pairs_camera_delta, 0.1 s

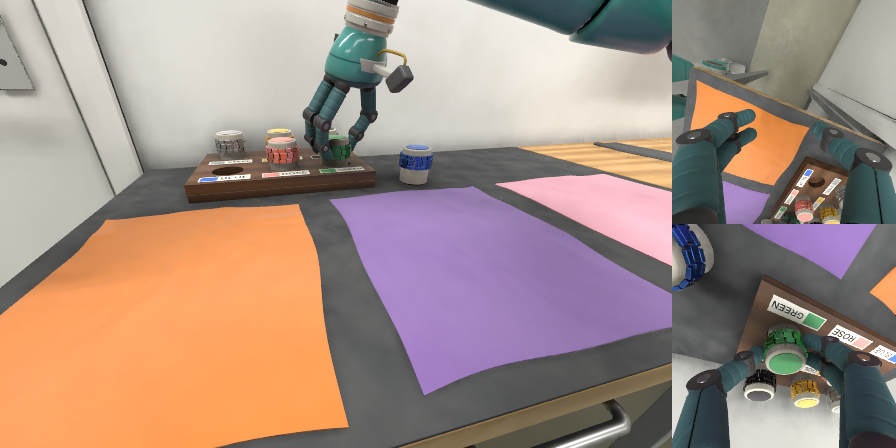R 3 -124 410, -23 73 64, -73 31 -61, 41, tips 0 -29 145, 12 28 147, -12 29 147. L -284 -75 166, 0 88 48, -56 -39 73, 61, tips 0 40 145, 12 -39 147, -12 -38 147. Base. Head -14 29. Camera 944, 0 -88 -48

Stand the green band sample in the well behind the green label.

R: position x=+0 y=+0 z=+0 rotation rx=-0.1 ry=+0.0 rz=+0.0 grip=-1 thumb thumb_x=+0 thumb_y=-2 thumb_z=+0 index index_x=+0 index_y=+1 index_z=+0 middle middle_x=+0 middle_y=+0 middle_z=+0 | L: position x=+0 y=+0 z=+0 grip=+1 thumb thumb_x=+0 thumb_y=+1 thumb_z=+0 index index_x=+0 index_y=+0 index_z=+0 middle middle_x=+0 middle_y=-1 middle_z=+0 | base forward=+0 left=+0 turn_left=+0.0 | head pan=-0.1 tilt=+0.0
